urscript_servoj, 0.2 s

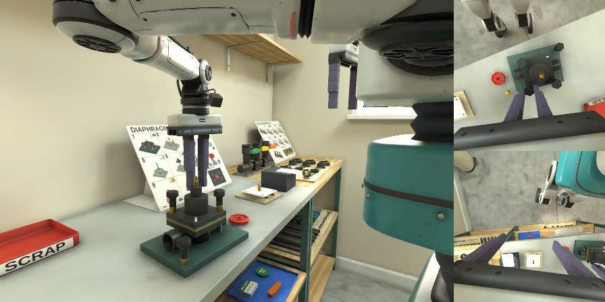R joints 132 65 -97 120 -58 107 -121, 322 -280 1149, 0 0 -100, 0 100 0, 128. L joints 96 30 -98 91 95 -85 62, 494 132 955, 0 0 -100, -3 100 0, 24. Torso joints 387. Base. Camera 11 480 1113, 73 -67 -13, -68 -73 0
servoj([2.2989, 1.1391, -1.6892, 2.1025, -1.0181, 1.8749, -2.1094]) # right
rq_move(0) # right
servoj([1.6768, 0.5318, -1.7108, 1.5903, 1.6575, -1.4822, 1.0767]) # left
rq_move(206) # left
set_torso([0.387])
set_base([0.000, 0.000, 0.0000])

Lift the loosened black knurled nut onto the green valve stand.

servoj([2.2972, 1.1413, -1.6902, 2.1059, -1.0205, 1.8724, -2.1093]) # right
servoj([1.6831, 0.5289, -1.7157, 1.5869, 1.6636, -1.4824, 1.5987]) # left
rq_move(224) # left
set_torso([0.389])
